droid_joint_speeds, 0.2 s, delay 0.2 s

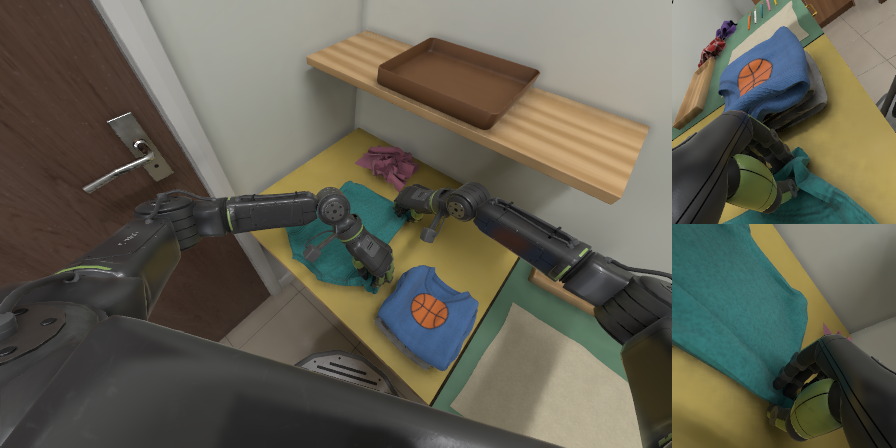R joints 58 31 -78 82 62 -38 -16, 564 -65 18, 23 -3 -97, 46 88 9, 14, tips 15 31 124, 21 61 126, 4 59 126, -12 56 122, -28 59 109. L joints 53 31 -78 99 89 -58 -53, 349 -1 17, -3 -7 -100, 32 94 -8, 11, tips 15 -34 125, 21 -59 126, 4 -61 125, -12 -59 122, -28 -61 109. Torso joints 384. Base. Head 14 55. Camera 92 18 602, 55 14 -82, 25 -97 0

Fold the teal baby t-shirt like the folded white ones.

[0.00, -0.02, 0.00, -0.01, -0.01, 0.00, 0.01, 1.00, 0.000, 0.008, 0.001, 0.000, -0.020, -0.003, 0.000, -0.017, -0.004, 0.000, -0.014, 0.004, -0.003, -0.013, 0.000, 0.00, 0.02, 0.01, 0.02, 0.01, -0.01, 0.00, 1.00, 0.000, -0.013, 0.000, 0.000, 0.018, -0.001, 0.000, 0.015, 0.001, 0.000, 0.015, 0.000, 0.000, 0.016, 0.000, 0.000, 0.000, 0.000, 0.00, 0.00, 0.00]
